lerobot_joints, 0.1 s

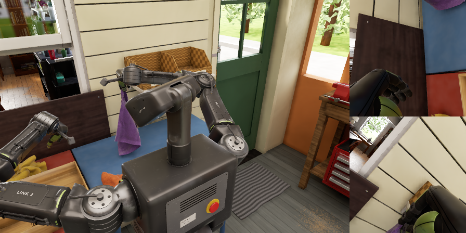R joints 116 21 -84 95 46 -94 75, 581 -66 1153, 52 -14 -84, 83 -13 54, 0, tips 11 38 125, 22 48 125, 3 51 127, -12 47 122, -28 49 109. L joints 100 54 -89 99 66 -59 -7, 602 265 968, 43 40 -81, -68 74 0, 38, tips 15 -20 124, 21 -73 125, 4 -73 125, -12 -74 122, -28 -76 109. Torso joints 298. Base. Camera -412 290 1536, 75 -48 -46, -55 -84 -2
{"right_j1.pos": 116.2, "right_j2.pos": 20.9, "right_j3.pos": -84.0, "right_j4.pos": 94.8, "right_j5.pos": 46.1, "right_j6.pos": -94.2, "right_j7.pos": 75.0, "right_grip.pos": 0, "right_thumb_x.pos": 11.4, "right_thumb_y.pos": 38.2, "right_thumb_z.pos": 125.2, "right_index_x.pos": 21.9, "right_index_y.pos": 48.1, "right_index_z.pos": 125.0, "right_middle_x.pos": 3.0, "right_middle_y.pos": 51.1, "right_middle_z.pos": 126.5, "right_ring_x.pos": -12.3, "right_ring_y.pos": 47.0, "right_ring_z.pos": 121.5, "right_little_x.pos": -27.8, "right_little_y.pos": 49.0, "right_little_z.pos": 108.8, "left_j1.pos": 100.3, "left_j2.pos": 54.3, "left_j3.pos": -89.1, "left_j4.pos": 99.4, "left_j5.pos": 65.9, "left_j6.pos": -58.9, "left_j7.pos": -7.2, "left_grip.pos": 39, "left_thumb_x.pos": 15.2, "left_thumb_y.pos": -20.4, "left_thumb_z.pos": 124.4, "left_index_x.pos": 20.7, "left_index_y.pos": -73.2, "left_index_z.pos": 125.4, "left_middle_x.pos": 3.9, "left_middle_y.pos": -73.2, "left_middle_z.pos": 125.1, "left_ring_x.pos": -12.2, "left_ring_y.pos": -74.1, "left_ring_z.pos": 121.8, "left_little_x.pos": -27.8, "left_little_y.pos": -75.5, "left_little_z.pos": 109.2, "t1.pos": 297.9, "forward.pos": 0.0, "left.pos": 0.0, "turn_left.pos": 0.0}

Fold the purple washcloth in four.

{"right_j1.pos": 119.0, "right_j2.pos": 16.3, "right_j3.pos": -85.5, "right_j4.pos": 90.1, "right_j5.pos": 44.1, "right_j6.pos": -100.2, "right_j7.pos": 76.0, "right_grip.pos": 0, "right_thumb_x.pos": 18.7, "right_thumb_y.pos": 73.6, "right_thumb_z.pos": 108.3, "right_index_x.pos": 18.5, "right_index_y.pos": 30.3, "right_index_z.pos": 116.7, "right_middle_x.pos": 4.8, "right_middle_y.pos": 40.7, "right_middle_z.pos": 121.2, "right_ring_x.pos": -12.3, "right_ring_y.pos": 46.9, "right_ring_z.pos": 121.5, "right_little_x.pos": -27.8, "right_little_y.pos": 49.4, "right_little_z.pos": 108.7, "left_j1.pos": 100.3, "left_j2.pos": 54.3, "left_j3.pos": -89.1, "left_j4.pos": 99.4, "left_j5.pos": 65.9, "left_j6.pos": -58.9, "left_j7.pos": -7.2, "left_grip.pos": 39, "left_thumb_x.pos": 15.3, "left_thumb_y.pos": -20.2, "left_thumb_z.pos": 124.4, "left_index_x.pos": 20.7, "left_index_y.pos": -73.2, "left_index_z.pos": 125.4, "left_middle_x.pos": 3.9, "left_middle_y.pos": -73.2, "left_middle_z.pos": 125.1, "left_ring_x.pos": -12.1, "left_ring_y.pos": -74.1, "left_ring_z.pos": 121.8, "left_little_x.pos": -27.8, "left_little_y.pos": -75.7, "left_little_z.pos": 109.2, "t1.pos": 297.9, "forward.pos": 0.0, "left.pos": 0.0, "turn_left.pos": 0.0}
